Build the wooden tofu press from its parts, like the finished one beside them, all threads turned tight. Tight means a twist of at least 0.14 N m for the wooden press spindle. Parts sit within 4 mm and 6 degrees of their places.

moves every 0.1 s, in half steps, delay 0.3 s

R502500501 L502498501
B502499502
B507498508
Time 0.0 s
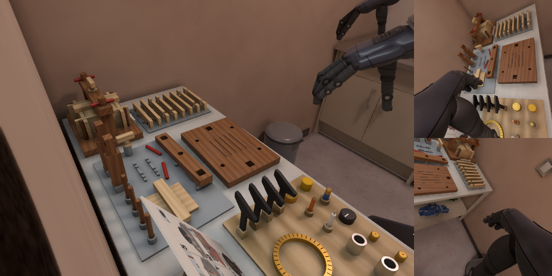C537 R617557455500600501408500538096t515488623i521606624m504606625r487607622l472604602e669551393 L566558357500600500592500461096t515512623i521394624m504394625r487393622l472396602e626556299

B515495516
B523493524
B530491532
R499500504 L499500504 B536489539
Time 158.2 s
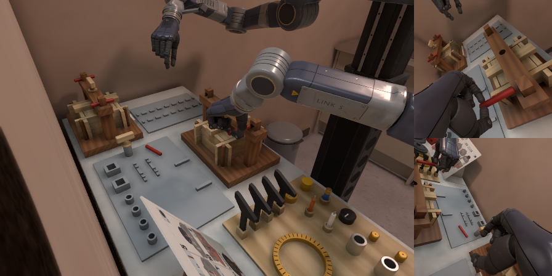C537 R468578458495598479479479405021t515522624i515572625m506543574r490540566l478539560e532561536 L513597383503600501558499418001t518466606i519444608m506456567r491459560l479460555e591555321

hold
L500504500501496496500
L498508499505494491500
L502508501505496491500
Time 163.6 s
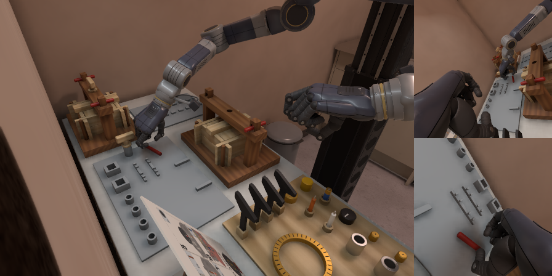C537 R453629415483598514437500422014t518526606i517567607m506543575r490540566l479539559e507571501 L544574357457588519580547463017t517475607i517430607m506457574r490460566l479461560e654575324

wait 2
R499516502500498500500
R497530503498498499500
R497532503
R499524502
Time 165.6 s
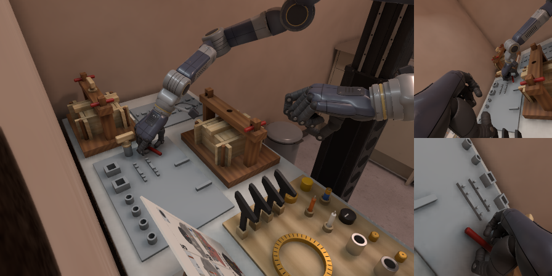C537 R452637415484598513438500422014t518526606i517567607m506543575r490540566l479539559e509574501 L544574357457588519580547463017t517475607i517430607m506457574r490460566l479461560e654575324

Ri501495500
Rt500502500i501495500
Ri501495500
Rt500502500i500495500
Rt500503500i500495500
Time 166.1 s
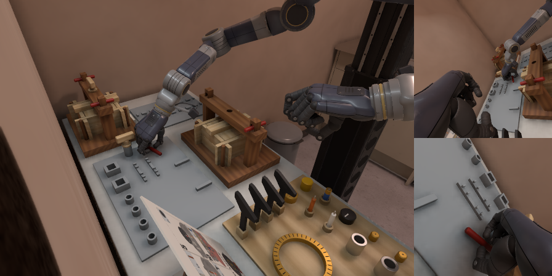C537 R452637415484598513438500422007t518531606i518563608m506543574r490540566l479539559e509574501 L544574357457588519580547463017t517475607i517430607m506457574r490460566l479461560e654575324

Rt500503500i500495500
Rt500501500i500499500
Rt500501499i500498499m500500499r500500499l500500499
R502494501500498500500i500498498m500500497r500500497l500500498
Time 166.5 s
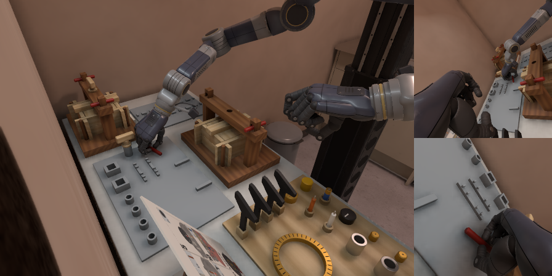C537 R452636415484598513438500422002t518534607i518557608m506543574r490540566l479539559e509574501 L544574357457588519580547463017t517475607i517430607m506457574r490460566l479461560e654575324

R502482501t501503498i501496498m500500497l500500497
R503470503500490500500m500500497r500500497
R511468505500476500500t500503499m500500497r500500497l500501498
R520464510500466500500m500500497r500501498
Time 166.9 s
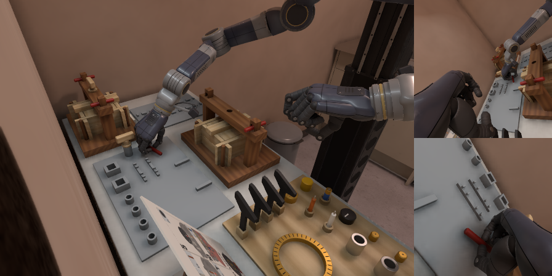C537 R452636415484598513438500421001t518534606i518556608m506543572r490540564l479539558e509574501 L543574357457588519580547463017t517475607i517430607m506457574r490460566l479461560e654575324

R531458515501464498500m500500497r500501498l500501498
R536452519499464498500e506468537
R540452520499464498500e508470536
R542452521501464498500
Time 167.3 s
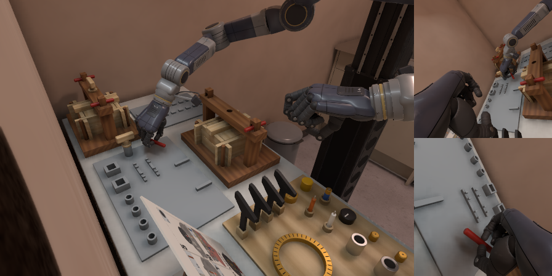C537 R455628417481598510454500411001t518534607i519556608m506543569r490541561l478540555e508569505 L544574357457588520580547463017t517475607i517430607m506457574r490460566l479461560e654575324

R544452521501464498500
R544452521501464498500
R544452521501464498500
R544454521501464498500
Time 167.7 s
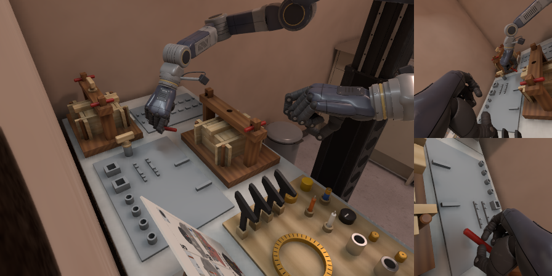C537 R464618421481598505480501402001t518534607i519556608m506543567r490541560l478540554e511563513 L544574357457588520580547463017t517475607i517430607m506457574r490460566l479461560e654575324

R546456522501464498500e510484522
R546456522499464498500
R545456524499464498500
R543464523501464498500
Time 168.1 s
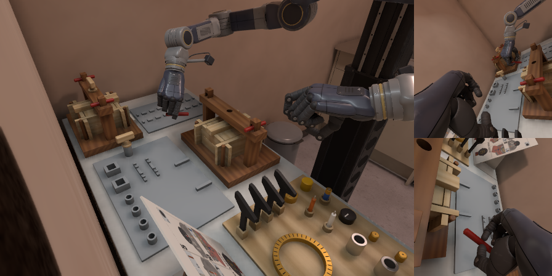C537 R473608425481598499507501400001t518534607i519556608m506543567r490541560l478540554e514561519 L544574357457588520580547463017t517475607i517430607m506457574r490460566l479461560e654575324

R540472520501466498500
R531482515501466498500
R522494511501464498500e492498491
R513502506501472498500e491500489
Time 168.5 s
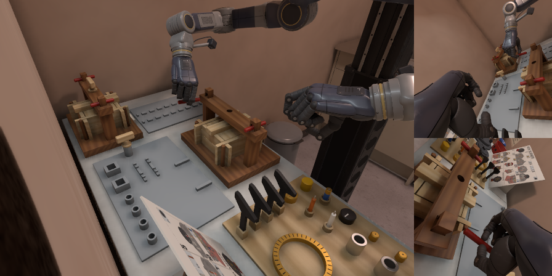C537 R483599430482598494534500406001t518534607i519556608m506543567r490541560l478540554e516559523 L544574357457588519580547463017t517475607i517430607m506457574r490460566l479461560e654575324

Re493496494
hold
R504498501500500500500
hold
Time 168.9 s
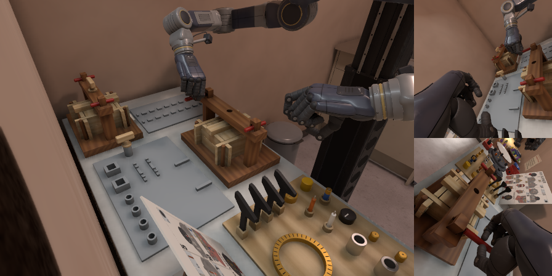C537 R487598431485598490554500416001t518534607i519556608m506543567r490541560l478540554e516559522 L543574357457588519580547463017t517475607i517430607m506457574r490460566l479461560e654575324

R504502501
R506506502502502499500
R512506503503504497500
R515502506
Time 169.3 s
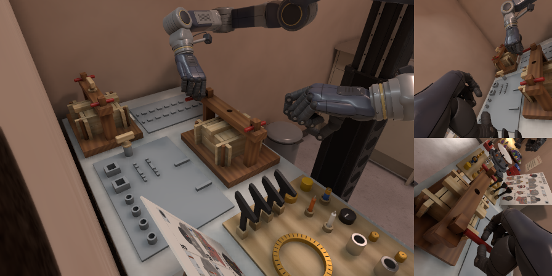C537 R487598431485598490554500416001t518534607i519556608m506543567r490541560l478540554e515558522 L544574357457588519580547463017t517475607i517430607m506457574r490460566l479461560e654575324

R518498511
R523498515
R525498515
R525498515
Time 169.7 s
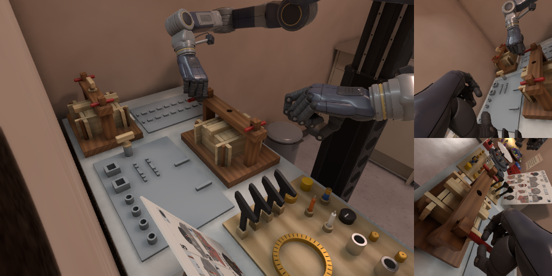C537 R489599432487599492553500415001t518534607i519556608m506543567r490541560l478540554e516559523 L543574357457588519580547463017t517475607i517430607m506457574r490460566l479461560e654575324

R519500512
hold
hold
hold
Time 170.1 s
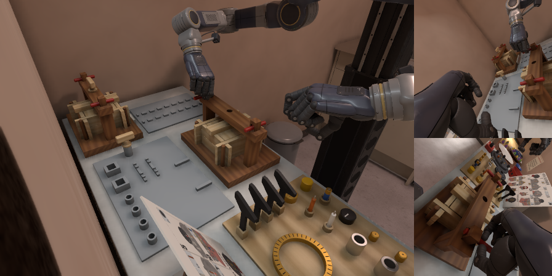C537 R494599436487599492553500415001t518534607i519556608m506543567r490541560l478540554e520560527 L544574357457588519580547463017t517475607i517430607m506457574r490460566l479461560e654575324

hold
Rt500502499i500498499
Rt500501500i500499500
Rt500499500i500501500
Rt500498500i500502500
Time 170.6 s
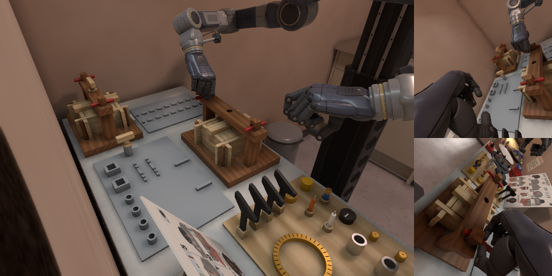C537 R495599436487599492553500415001t518534607i519556608m506543567r490541560l478540554e520560527 L543574357457588519580547463017t517475607i517430607m506457574r490460566l479461560e654575324

Rt500496500i500504500
Rt500495500i499507500m500500501r500500501l500500501
Ri499507500m500500504r500500502l500499502
Rm500500505r500498503l501498503
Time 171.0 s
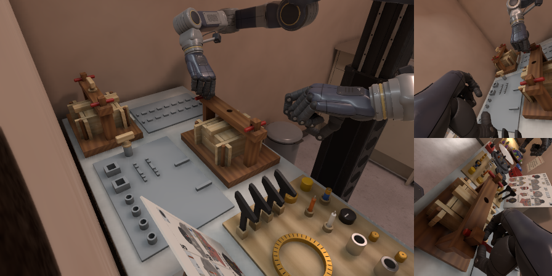C537 R495599436487599492553500415003t518533607i519557608m506543567r490541560l478540554e520560527 L544574357457588519580547463017t517475607i517430607m506457574r490460566l479461560e654575324

Rm500500505r500498503l501499503
Rr500500502
R500498500499500502500r500500502l500500502
R487500494
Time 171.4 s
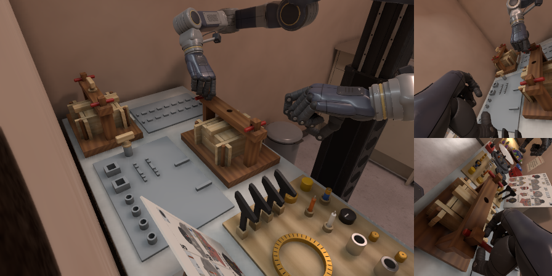C537 R495599436487599492553500415012t518528607i518565608m506543572r490540563l479539557e520560527 L544574357457588519580547463017t517475607i517430607m506457574r490460566l479461560e654575324

R475502486497498503500m500500501r500500502l500500501
R470502481496498505500e482498482
R468502480496500505500e481496480
R470506483496498505500e483500480
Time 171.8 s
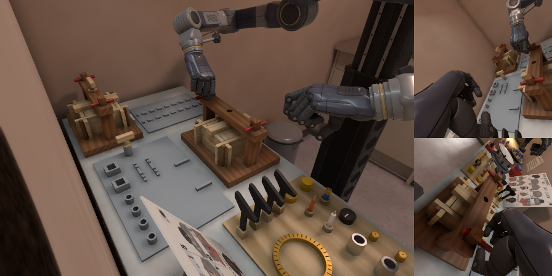C537 R493599435486599492552500415012t518528607i518566608m506543574r490539565l479539559e520560526 L544574357457588519580547463017t517475607i517430607m506457574r490460566l479461560e654575324

R477508485
R488504492499500504500
hold
hold
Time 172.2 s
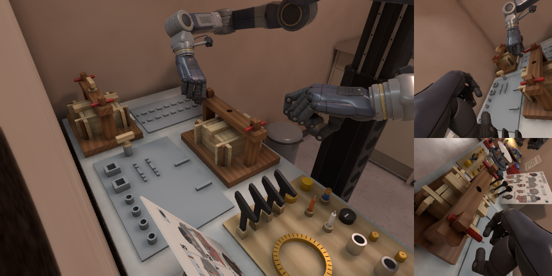C537 R486600431483598489554500416012t518528607i518566608m506543574r490540566l479539559e516560522 L543574357457588519580547463017t517475607i517430607m506457574r490460566l479461560e654575324

hold
R502500501t500505500i500494500
hold
Ri501494500
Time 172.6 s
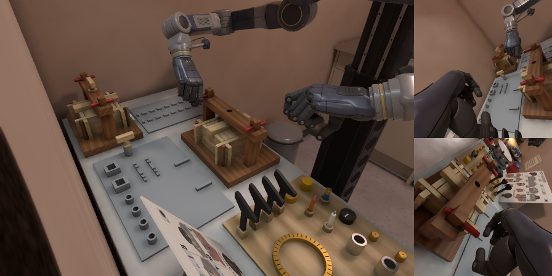C537 R484601430481598488554500416012t518528607i518566608m506543574r490540566l479539559e515560521 L544574357457588519580547463017t517475607i517430607m506457574r490460566l479461560e654575324

Rt500502500i501494500
Ri501494500
Rt500502499i501494499
Rt500503500i501495499
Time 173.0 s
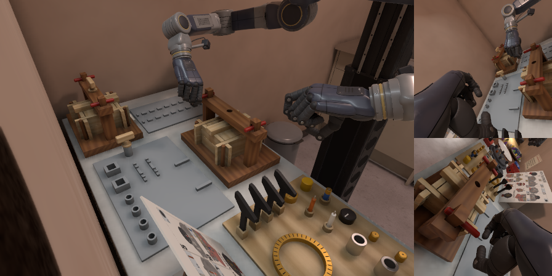C537 R484601430481598489554500416004t518532607i518560609m506543574r490540566l479539559e515560521 L543574357457588519580547463017t517475607i517430607m506457574r490460566l479461560e654575324

Rt500504500i500497499
Rt500504500
Rt500504500
R508498502t500504500
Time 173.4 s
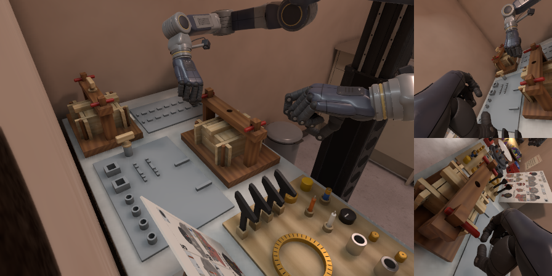C537 R484601430481598489554500416000t518535606i520552608m506543574r490540566l479539559e515560521 L544574357457588519580547463017t517475607i517430607m506457574r490460566l479461560e654575324

R513496506499500498500t500505500
R518496509t500501499i500498499
R518496511t500502498i500497499m500500497r500501498l500501498
R518498511i501496498r500500497
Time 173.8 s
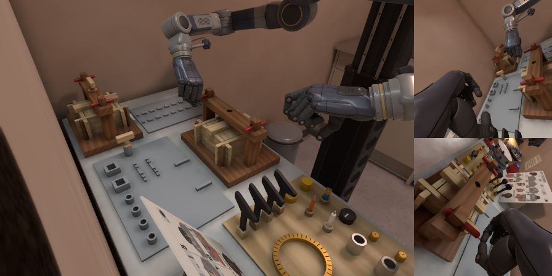C537 R485601430481598489554500416000t518539607i519552608m506543574r490540566l479539559e515560522 L543574357457588519580547463017t517475607i517430607m506457574r490460566l479461560e654575324

R518500511m500500497r500500497l501500497
R514500508m500500497r500500497l500500498
R511498505
R507498504m500500498r499501498l500501499
